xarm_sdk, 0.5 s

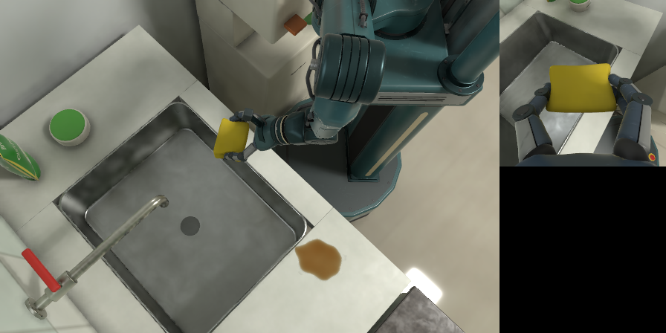R 390 227 944, 76 -14 -63, -19 -98 0, 73, tips 0 -47 122, 10 40 123, -10 41 123. Camera 363 597 1849, -1 -31 -95, -100 -1 1
arm.set_servo_cartesian([390.4, 227.1, 944.4, -179.9, -51.1, -10.9])
arm.set_gripper_position(588)
arm.move_thumb(0.0, -47.3, 121.8)
arm.move_index(9.7, 39.8, 123.0)
arm.move_middle(-9.7, 40.9, 123.4)

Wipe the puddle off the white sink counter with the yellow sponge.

arm.set_servo_cartesian([265.9, 319.0, 924.0, -180.1, -51.5, 20.9])
arm.set_gripper_position(469)
arm.move_thumb(0.0, -42.8, 122.3)
arm.move_index(9.7, 36.6, 122.7)
arm.move_middle(-9.7, 37.0, 123.5)
